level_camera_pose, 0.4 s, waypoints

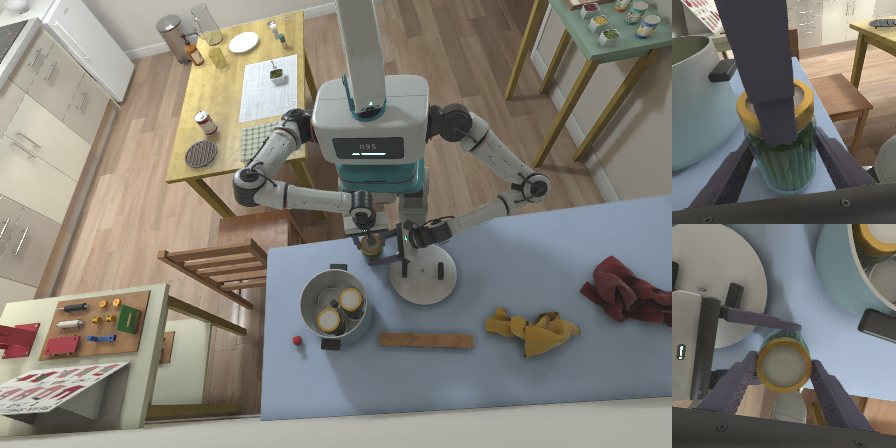R -78 1033 468, 0 100 0, -100 0 -7, 72. L -82 1107 468, -87 48 1, 1 0 100, 77. Base. Camera 1161, -17 87 47, 98 19 0
R480758367500600500400500493072 L479777367413548501501500600077 B500500500

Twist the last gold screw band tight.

R481758367500600500430500571062 L480777367413549501500500600067
